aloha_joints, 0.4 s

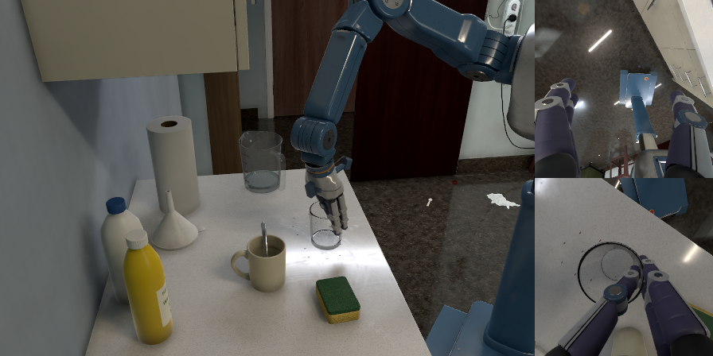R joints 131 34 90 -29 -55 -78, 484 -407 76, -25 6 -97, 26 97 -1, 0, tips 0 16 146, 12 28 158, -12 27 158. L joints 161 0 85 0 -75 90, 546 226 384, 0 0 -100, 0 -100 0, 126, tips 0 75 145, 12 -74 147, -12 -74 147. Torso joints 829. Camera 1310 17 707, -70 -51 -49, -57 82 -3
[2.811, 0.000, 1.486, 0.000, -1.309, 1.571, 1.00, 0.000, 0.075, 0.145, 0.012, -0.074, 0.147, -0.012, -0.074, 0.147, 2.284, 0.589, 1.565, -0.512, -0.958, -1.361, 0.00, 0.000, 0.016, 0.146, 0.012, 0.028, 0.158, -0.012, 0.027, 0.158, 0.829]

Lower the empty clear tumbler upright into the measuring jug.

[2.809, -0.003, 1.481, 0.002, -1.312, 1.571, 1.00, 0.000, 0.075, 0.145, 0.012, -0.074, 0.147, -0.012, -0.074, 0.147, 2.275, 0.592, 1.556, -0.502, -0.960, -1.373, 0.00, 0.000, 0.058, 0.106, 0.012, -0.019, 0.145, -0.012, -0.022, 0.143, 0.829]
